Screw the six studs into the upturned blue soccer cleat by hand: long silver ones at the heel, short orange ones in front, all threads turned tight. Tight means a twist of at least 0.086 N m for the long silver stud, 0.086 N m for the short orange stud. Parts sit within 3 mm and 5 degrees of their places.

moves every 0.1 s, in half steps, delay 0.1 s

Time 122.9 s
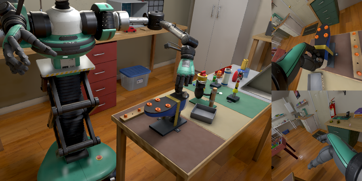C528 R437551390581553474473494404096t515488623i521606624m504606625r487607622l472604602e329567431 L558610473500600501507499600021t515471625i524436626m506435626r491460564l478460558e532552574

L498500496498410501500l501501501
L499500498500408500500
L502500499502402499500
L504504500502398499500
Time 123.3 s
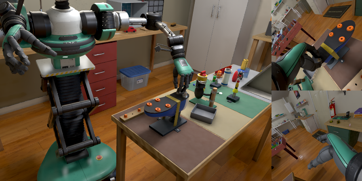C528 R436551390581553474473494404096t515488623i521606624m504606625r487607622l472604602e329567431 L557609472499600500446499584021t515471625i524436626m506435625r491460566l479461559e531552575

L505502497501394497500e522476439
L504500498502390499500
L501496497502386499500e524462399
L500500500502386499500
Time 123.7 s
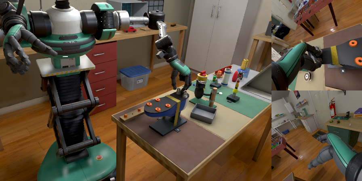C528 R437551390581553474473494404096t515488623i521606624m504606625r487607622l472604602e329567431 L558609472499600499403499523021t515471625i524436626m506435625r491460566l479461559e535547560

L504498498504386498500e508472388
L502500499504384500500
L501500502504384500500
L499500503503386501500e489502410
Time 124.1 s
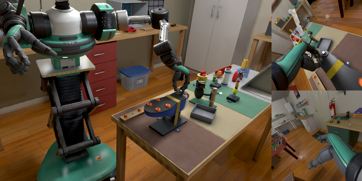C528 R437551389581553474473494404096t515488623i521606624m504606625r487607622l472604602e330567431 L558610472500600499417499445021t515471625i524436626m506435625r491460566l479461559e536544539

L498502501503386501500
L500500500503388501500e482498427
L500502500503420501500
L502496499500464500500e493492479
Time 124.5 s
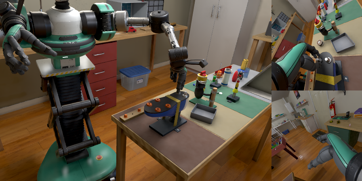C528 R437551390581553474473494404096t515488623i521606624m504606625r487607622l472604602e329567431 L558610472499600500473500404021t515471625i524436626m506435625r491460566l479461559e534545527

L499500503500492500500
hold
Lt500498500i500502500m500502500
L500500500500502500500t500494500i500506500m500505500
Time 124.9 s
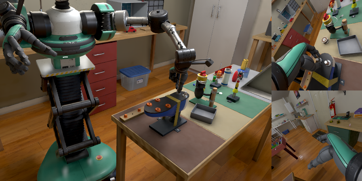C528 R437551390581553474473494404096t515488623i521606624m504606625r487607622l472604602e329567431 L558610472500600500489500401021t515471625i524436626m506435625r491460566l479461559e533544524

L500500500500504500500m500505500
L500498500500506500500t500495500i500506500m500506500
L500498500500508500500t500499499i500502499m500501499
L498500501500522500500t501493498i499503499m500502499r499499499l500500499
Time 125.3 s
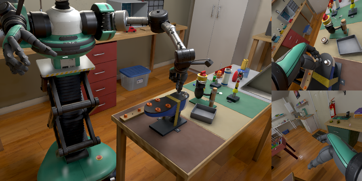C528 R437551389581553474473494404096t515488623i521606624m504606625r487607622l472604602e329567431 L558610472499600500486500401010t515467625i524442626m506441626r491460566l479461559e533544525

L498500501500542500500t501490496i499503498m500503497r500500497l500500497
L500498500498570501500t500493498i499502499m500502499
L501498502498594501500t500493498i499503499m500503499r500500497e512480558
L499498503500610500500t499492498i499503499m500504499r500500497l501499498
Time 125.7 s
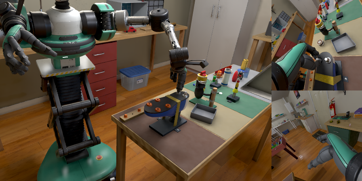C528 R437551389581553474473494404096t515488623i521606624m504606625r487607622l472604602e329567431 L558610472499600500450500413008t516465624i523443625m506441625r491460563l479461557e534541532

L499498503500614500500t500489497i500504499m500505498l501499498
L499498503498614501500t499487496r500500497l501499498
L498500501498614501500t499486495i499505498m500505497r500500497l500500498
L499498503498614501500m500506497l500500498
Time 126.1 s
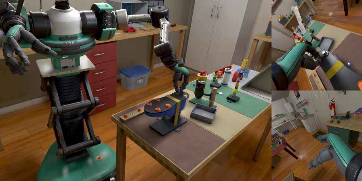C528 R437551389581553474473494404096t515488623i521606624m504606625r487607622l472604602e329567431 L558610472499600500403499477006t516464624i524444625m506442625r491460560l479460554e536543552

L501498502498614501500t499485495i499507498m500508497r500499498l500500498
L501498502498614501500i499507498l500499498
L501498502497612499500r499499498
L501498502497604499500
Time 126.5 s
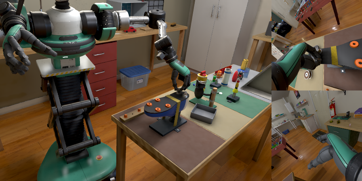C528 R437551390581553474473494404096t515488623i521606624m504606625r487607622l472604602e329567431 L558610472499600501417499555005t516463624i524445625m507441625r491459558l479459552e532551572

L501498502498596501500
L501500502499590503500t498486495r500498499l500499499
L501500502497588503500
L502498504499588503500
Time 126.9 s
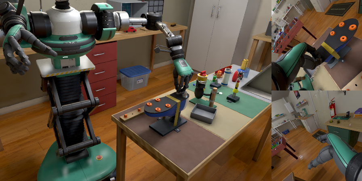C528 R437551390581553474473494404096t515488623i521606624m504606625r487607622l472604602e329567431 L558610472500600501464499593005t516463624i524445625m507441625r490459556l478459551e531552576

L503498503500590500500
L503500501498598501500
L501500502498604501500
L501500502498610501500e523480403
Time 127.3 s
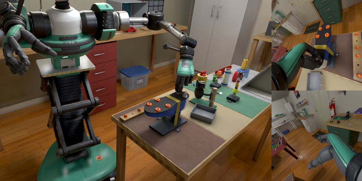C528 R437551390581553474473494404096t515488623i521606624m504606625r487607622l472604602e329567431 L558610473500600500537500593005t515463624i524445625m507441625r490457556l478458551e534550565

L500500500500614500500
L502498499500616500500
L500498500500616500500
L500500500500616500500e489500377
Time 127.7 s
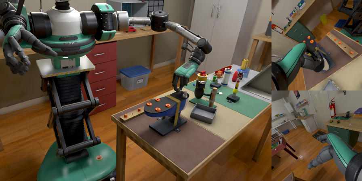C528 R437551389581553474473494404096t515488623i521606624m504606625r487607622l472604602e330567431 L558610473500600500588500547005t515463624i524445625m507441625r490457556l478458551e537548548

L500498500501602502500
L498498501503562501500
L498498501502522499500
L498498501
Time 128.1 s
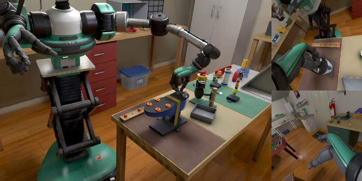C528 R437551389581553474473494404096t515488623i521606624m504606625r487607622l472604602e329567431 L558610473498600500598501482005t515464624i524445625m507441625r490457556l478458551e534548529

hold
Lt500490497i499503499m499505498
L498498501502498499500t500498500i500501500m500501500
L498496501502494499500t500501500i500499500m500499500
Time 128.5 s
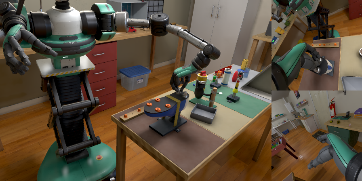C528 R437551390581553474473494404096t515488623i521606624m504606625r487607622l472604602e329567431 L558610473499600500598501480006t515465624i524445625m506441625r490457556l478458551e534548528

L498496501499488498500t500501500i500498500m501498500
L498498501499478498500t500501500i500498500m500498500
L500498500500458500500t500501500i500497500m500497500
L500498500500436500500t500504499i500493500m500495500r500501502l500501501e510496559
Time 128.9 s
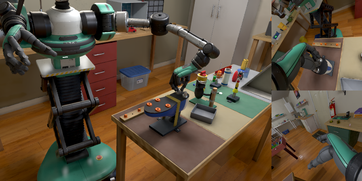C528 R437551389581553474473494404096t515488623i521606624m504606625r487607622l472604602e329567431 L558610473500600500600500497012t514467625i524443625m507439625r490457556l478458551e535548533

L501498502500416500500t501505499i500492500m500497500r500503503l500502505
L499498503500406500500t501504500m500498500r500502506l500501504
L499500503500400500500t500501500r500501504l501502504
L498498501499400498500l501501504e494500606
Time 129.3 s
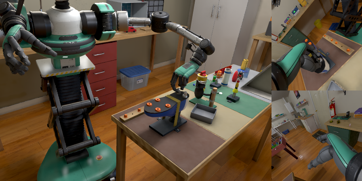C528 R437551390581553474473494404096t515488623i521606624m504606625r487607622l472604602e329567431 L558610473500600501582500558022t515472624i524435625m507435625r490460561l478460555e537548552

L498500501499400498500r500500502l501501504
L498500501497400499500i500501500r500500502
L500498500498402501500r500500502l500500502
L500498500500406500500r500500502
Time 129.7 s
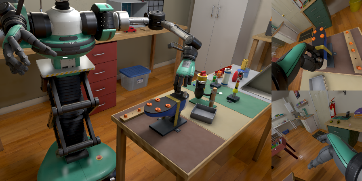C528 R437551389581553474473494404096t515488623i521606624m504606625r487607622l472604602e329567431 L558610473500600501532499595021t515471624i524435625m507435625r490460563l479461559e534550567

L499500498500410500500r500500502
L499500498499412498500r500500502
L499500498500410500500
L499500498500410500500
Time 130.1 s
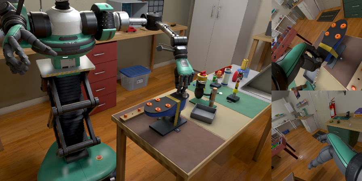C528 R437551390581553474473494404096t515488623i521606624m504606625r487607622l472604602e329567431 L558610472499600500469500595020t515471624i524436625m507435625r490460565l479461559e531553576

L504504500499430498500
L504504500499466498500
hold
L502500499m499498500
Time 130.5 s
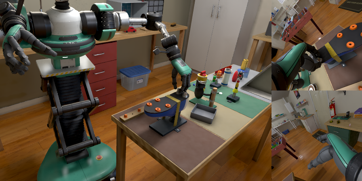C528 R437551390581553474473494404096t515488623i521606624m504606625r487607622l472604602e329567431 L558610472500600499435501576020t515471624i524436625m507437625r490460566l479461559e531553576

Li500499500m499499500
L500500500501508502500t500496500i500503500m500504500
L500500500501522502500m501504500
L500500500500534500500t500496500
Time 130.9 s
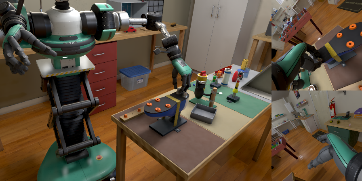C528 R437551390581553474473494404096t515488623i521606624m504606625r487607622l472604602e330567431 L558610472499600500438500578017t515469624i524437625m506438625r490460566l479461559e531553576

L498500501500540500500t500496500i500504500m500504500
L500500500500540500500t500496500
L500500500500538500500t500496500i500504500m500499500
L500500500500546500500t500495498i499501499m500502499
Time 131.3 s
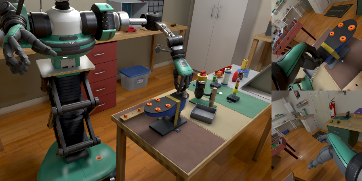C528 R437551390581553474473494404096t515488623i521606624m504606625r487607622l472604602e329567431 L558610472500600500465500594009t515466625i524441625m506442625r490460566l479461559e531553577

L501500502500560500500t501485495i499505498m500506497r500500498l500500498
L501500502500576500500t502477490i498509496m499511495r500500497l501500497
L501500502500588500500t502476490i498511496m499512494e516484459
L500500500498594501500t502477490i498511496m499513494r500500497l501499497
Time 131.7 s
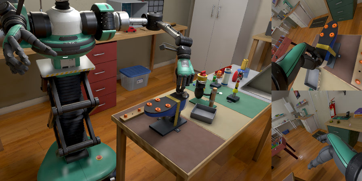C528 R437551390581553474473494404096t515488623i521606624m504606625r487607622l472604602e329567431 L558610473500600501515499599005t516462623i523442624m506442624r490460563l479461557e532551572

L499498498498596501500i498511496m500513494r500500497e521478426
L499498498498598501500t501477490l500500498
L497498499500598500500r500500497l500500498
L497500499500594500500e509490401
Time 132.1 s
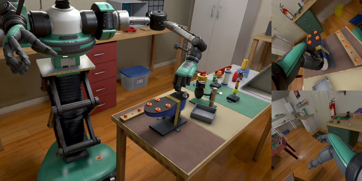C528 R437551389581553474473494404096t515488623i521606624m504606625r487607622l472604602e329567431 L559610472500600500575500566004t517462623i524443624m506443624r490460560l479460554e536548555

L496498502500590500500t499477490r500499497l500499498
L496498502500584500500
L497498504502576499500t496478490m500509495l500499498
L497498504502568499500t494479491m500507496r499499499
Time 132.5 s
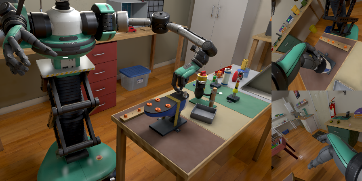C528 R437551389581553474473494404096t515488623i521606624m504606625r487607622l472604602e330567431 L558610472499600499598501519003t521462624i524442625m506446624r490459558l479460552e536548541

L498498505502562499500e489500439
L498498505502546499500t491480491i498511496m500505497r499499499l500499499
L498498505502524499500t489481491m500503498r500499499
L499498507t487481492i498511496
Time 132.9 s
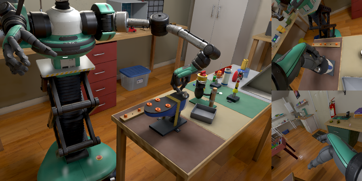C528 R437551389581553474473494404096t515488623i521606624m504606625r487607622l472604602e329567431 L558610472499600500598501481002t523462623i523442625m506448623r490458557l478459551e534548528

Lt486482492m500502499r500499499
Lt485483492
Lt494491497i499506498m500501499
L499496507t501500500i501500500m501500500
L499490507t500501500i500499500m500499500
L501480506t499501500i500498500m500498500
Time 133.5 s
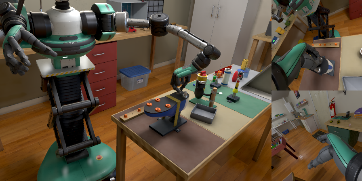C528 R437551389581553474473494404096t515488623i521606624m504606625r487607622l472604602e329567431 L558610472499600500598501480003t524462624i523441625m505448623r490457556l478458551e534548528

L501472506501496497500t499501500i500497500m500498500
L500466504499490498500t500502500i500497500m500497500
L496464511500478500500t497509500i500491500m500489501r500501502l500501503
L487460524500466500500t494511500m500487501r500502506e510480570
